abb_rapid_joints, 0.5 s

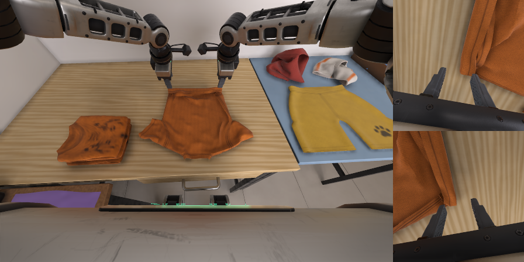R joints 98 18 -114 72 89 -61 -35, 593 -100 873, 30 1 -95, 95 0 30, 48. L joints 103 18 -124 73 96 -56 -35, 591 116 870, 30 1 -96, -96 -1 -30, 48. Torso joints 373. Base. Head 0 58. Camera 109 0 1231, 53 0 -85, 0 -100 0
T_ROB_R: MoveAbsJ [97.6,18.3,-114.1,71.6,89.4,-61.0,-34.8], vmax, fine, tool0;
T_ROB_R: g_MoveTo 48.4;
T_ROB_L: MoveAbsJ [102.6,17.8,-123.6,73.1,96.3,-55.6,-35.0], vmax, fine, tool0;
T_ROB_L: g_MoveTo 48.4;
Set_torso [372.8];
Set_base [0.0,0.0,0.0];
Set_head [0.1,58.1];

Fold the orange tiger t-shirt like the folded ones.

T_ROB_R: MoveAbsJ [101.2,22.1,-117.3,84.3,79.8,-57.0,-22.3], vmax, fine, tool0;
T_ROB_L: MoveAbsJ [105.5,22.1,-124.2,85.9,83.2,-52.4,-21.0], vmax, fine, tool0;
Set_base [0.2,0.0,0.0];
Set_head [0.1,58.0];
